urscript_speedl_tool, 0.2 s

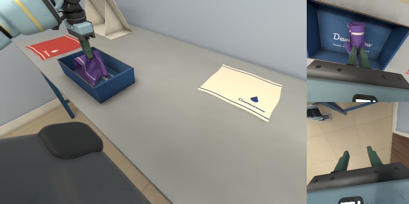R 462 236 -61, 0 100 1, 67 -1 74, 51. L -264 268 541, 0 100 0, -75 0 67, 9. Base. Head 42 45. Camera 378, 0 71 71, 100 0 0

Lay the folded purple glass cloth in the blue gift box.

speedl(in_tool([0.000, 0.000, 0.000, 0.00, 0.00, 0.00]), a=5) # right
rq_move(137) # right
speedl(in_tool([0.000, 0.054, 0.053, 0.00, 0.00, 0.00]), a=5) # left
rq_move(241) # left
set_base([0.000, 0.000, 0.00])
set_head([0.00, 0.00])
